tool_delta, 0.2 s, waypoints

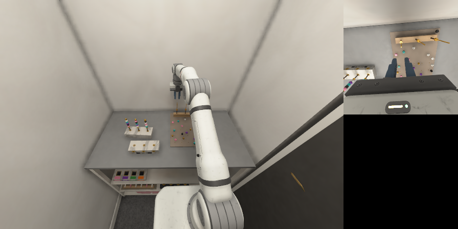R 42 528 753, 0 100 -1, 100 0 2, 20. Base. Camera 1617, 0 69 72, 100 0 0

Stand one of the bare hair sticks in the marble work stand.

R537492527501501499500 B500500500
